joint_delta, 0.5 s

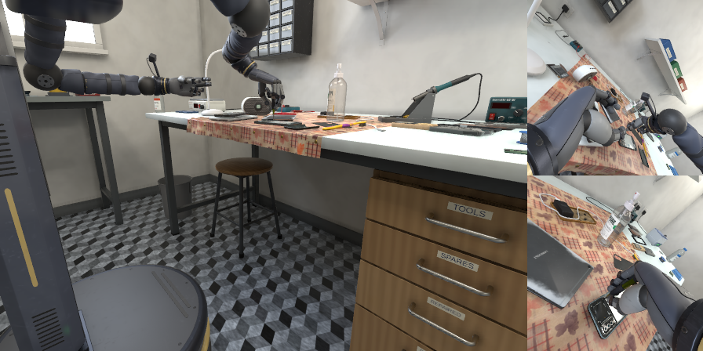R joints 58 0 -80 66 13 -101 110, 602 -16 816, 12 -10 -99, 67 -72 16, 4, tips 15 37 124, 24 56 125, 7 56 125, -10 40 63, -21 39 57. L joints -17 27 7 103 121 -36 -3, 470 230 905, 29 -96 0, -96 -29 0, 35, tips 15 -22 124, 24 -72 125, 6 -72 125, -10 -40 66, -22 -39 59. Torso joints 702. Base. Camera -69 -724 856, 63 72 -29, 75 -66 0

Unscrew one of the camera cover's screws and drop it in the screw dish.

R501502503510502492497496t501515495i498491497m499492497r500500495l500501496 L500500500500500500500499t500500500i500500500m500500500r500500500l500500499 B500500500
